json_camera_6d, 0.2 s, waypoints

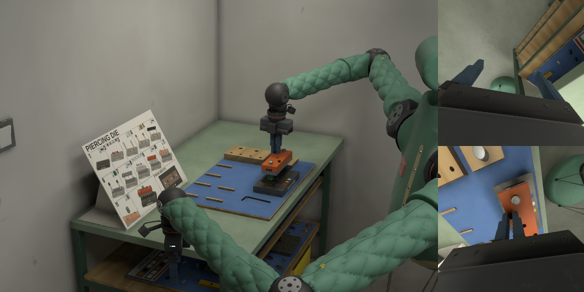R 207 15 2294, 1 93 35, 86 18 -49, 8. L -124 351 1792, 1 94 35, 0 -35 94, 110. Base. Camera 960, 0 -94 -35
{"right": {"position": [0.207, 0.015, 2.294], "rotation": [0.517, -0.307, 0.799, 0.856, 0.178, -0.486], "gripper": 0.008}, "left": {"position": [-0.124, 0.351, 1.792], "rotation": [-1.000, 0.005, 0.005, 0.003, -0.352, 0.936], "gripper": 0.110}, "base": [0.000, 0.000, 0.000]}

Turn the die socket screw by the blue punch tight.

{"right": {"position": [0.206, 0.014, 2.294], "rotation": [0.854, -0.190, 0.484, 0.520, 0.298, -0.800], "gripper": 0.000}, "left": {"position": [-0.124, 0.350, 1.792], "rotation": [-1.000, 0.005, 0.005, 0.003, -0.353, 0.936], "gripper": 0.110}, "base": [0.000, 0.000, 0.000]}
